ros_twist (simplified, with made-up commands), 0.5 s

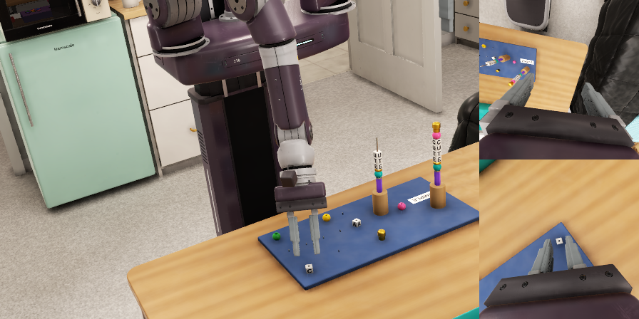R 499 -145 54, 47 -23 -85, -43 -90 0, 27. L 343 364 350, 0 0 -100, 0 100 0, 94. Base. Camera 1474 -589 778, -85 30 -43, 39 91 -15

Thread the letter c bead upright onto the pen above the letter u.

right_twist: {linear: {x: 0.010, y: -0.003, z: -0.020}, angular: {x: 0.00, y: 0.00, z: 0.00}}
right_gripper: {position: 0.027}
left_twist: {linear: {x: 0.000, y: 0.000, z: 0.000}, angular: {x: 0.00, y: 0.00, z: 0.00}}
left_gripper: {position: 0.094}
cmd_vel: {linear: {x: 0.000, y: 0.000}, angular: {z: 0.000}}
